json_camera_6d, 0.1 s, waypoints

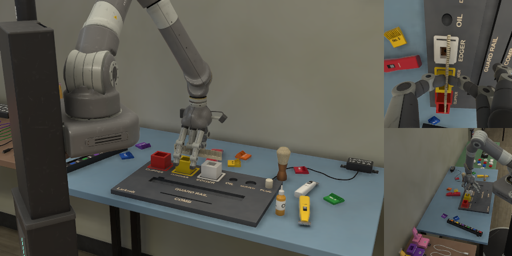R 19 86 1655, 0 94 34, -42 30 -86, 0, tips 0 -16 158, 30 107 170, 0 8 160, -30 107 170. Base. Camera 732, 0 -94 -33
{"arm": {"position": [0.019, 0.086, 1.655], "rotation": [0.908, 0.145, -0.392, -0.418, 0.303, -0.856], "gripper": 0.000, "thumb": [0.000, -0.016, 0.158], "index": [0.030, 0.107, 0.170], "middle": [0.000, 0.008, 0.160], "ring": [-0.030, 0.107, 0.170]}, "base": [0.000, 0.000, 0.000]}

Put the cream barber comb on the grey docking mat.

{"arm": {"position": [0.019, 0.082, 1.654], "rotation": [0.908, 0.145, -0.392, -0.418, 0.302, -0.857], "gripper": 0.000, "thumb": [0.000, -0.015, 0.158], "index": [0.030, 0.105, 0.170], "middle": [0.000, 0.005, 0.158], "ring": [-0.030, 0.106, 0.171]}, "base": [0.000, 0.000, 0.000]}
